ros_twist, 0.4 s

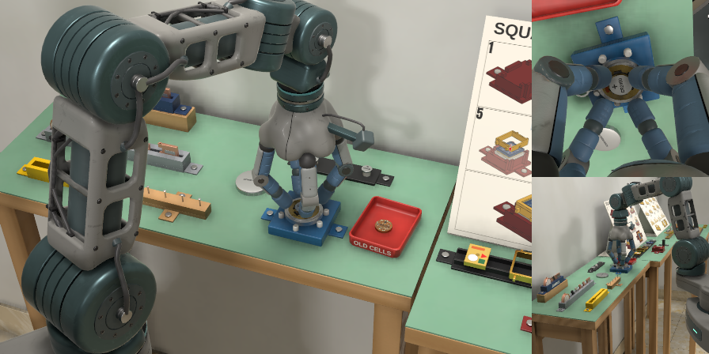R 366 -407 51, 0 0 -100, -9 100 0, 30, tips 0 -25 158, 24 0 157, 0 24 158, -24 0 158. Camera -573 -354 847, 78 0 -63, -4 -100 -5

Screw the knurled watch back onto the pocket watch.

twist: {linear: {x: 0.000, y: 0.000, z: 0.040}, angular: {x: 0.00, y: 0.00, z: 0.00}}
gripper: {position: 0.045}
thumb: {thumb_x: 0.000, thumb_y: 0.000, thumb_z: 0.000}
index: {index_x: 0.000, index_y: 0.000, index_z: 0.000}
middle: {middle_x: 0.000, middle_y: 0.000, middle_z: 0.000}
ring: {ring_x: 0.000, ring_y: 0.000, ring_z: 0.000}
